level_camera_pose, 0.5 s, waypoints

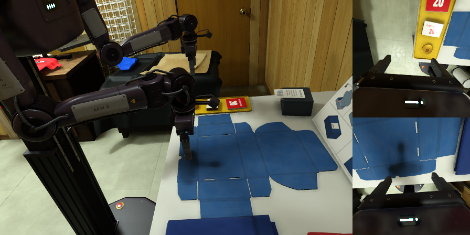R -30 473 579, 0 100 0, -11 0 -99, 110. L 18 430 1090, 0 100 0, -11 0 -99, 110. Base. Camera 1405, -8 54 84, 99 15 0
R493618395500600500489500401110 L505607523500600500489500401110 B500500500

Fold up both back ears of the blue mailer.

L505608523500600500489500401110 B505490511
